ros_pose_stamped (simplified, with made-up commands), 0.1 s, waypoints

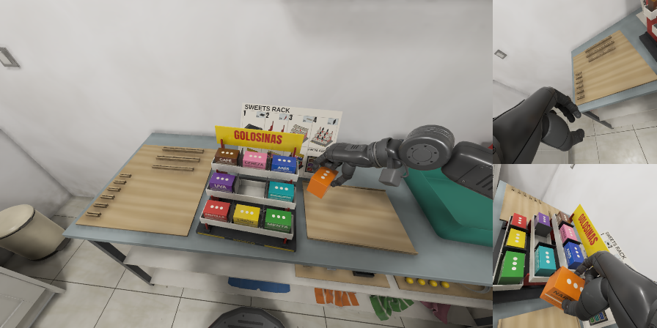R 458 -184 231, 12 15 -98, 61 77 19, 28, tips 15 17 124, 15 75 125, 6 45 63, -10 42 56, -22 42 51. L 167 480 292, 0 0 -100, -96 -29 0, 18, tips 13 -29 124, 21 -62 125, 4 -62 125, -10 -40 66, -22 -39 60. Base. Camera 86 8 609, 73 7 -68, 9 -100 0
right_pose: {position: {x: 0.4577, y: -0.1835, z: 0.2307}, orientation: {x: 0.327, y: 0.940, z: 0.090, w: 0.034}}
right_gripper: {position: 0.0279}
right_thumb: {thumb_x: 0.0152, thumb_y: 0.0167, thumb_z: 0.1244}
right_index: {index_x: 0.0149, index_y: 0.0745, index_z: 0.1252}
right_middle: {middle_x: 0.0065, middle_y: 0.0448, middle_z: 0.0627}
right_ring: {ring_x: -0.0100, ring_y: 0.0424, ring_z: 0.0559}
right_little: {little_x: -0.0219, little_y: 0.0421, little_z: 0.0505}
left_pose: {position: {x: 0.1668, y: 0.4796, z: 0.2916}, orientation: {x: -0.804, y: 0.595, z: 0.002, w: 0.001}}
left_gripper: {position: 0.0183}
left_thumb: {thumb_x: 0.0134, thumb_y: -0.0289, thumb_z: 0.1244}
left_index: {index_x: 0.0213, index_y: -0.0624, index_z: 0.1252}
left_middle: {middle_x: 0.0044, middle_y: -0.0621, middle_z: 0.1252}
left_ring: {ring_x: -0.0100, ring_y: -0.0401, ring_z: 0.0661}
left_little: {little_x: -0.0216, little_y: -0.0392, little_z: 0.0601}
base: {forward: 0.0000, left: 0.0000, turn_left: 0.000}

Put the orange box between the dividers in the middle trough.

right_pose: {position: {x: 0.4556, y: -0.1475, z: 0.2406}, orientation: {x: 0.412, y: 0.906, z: 0.085, w: 0.038}}
right_gripper: {position: 0.0130}
right_thumb: {thumb_x: 0.0171, thumb_y: 0.0409, thumb_z: 0.1191}
right_index: {index_x: 0.0180, index_y: 0.0523, index_z: 0.1192}
right_ring: {ring_x: -0.0102, ring_y: 0.0426, ring_z: 0.0558}
right_little: {little_x: -0.0212, little_y: 0.0412, little_z: 0.0512}
left_pose: {position: {x: 0.1672, y: 0.4801, z: 0.2913}, orientation: {x: -0.801, y: 0.599, z: 0.004, w: 0.001}}
left_gripper: {position: 0.0177}
left_thumb: {thumb_x: 0.0141, thumb_y: -0.0279, thumb_z: 0.1243}
left_index: {index_x: 0.0214, index_y: -0.0624, index_z: 0.1252}
left_middle: {middle_x: 0.0057, middle_y: -0.0632, middle_z: 0.1252}
left_ring: {ring_x: -0.0098, ring_y: -0.0402, ring_z: 0.0666}
left_little: {little_x: -0.0214, little_y: -0.0393, little_z: 0.0601}
base: {forward: -0.0001, left: 0.0003, turn_left: 0.000}
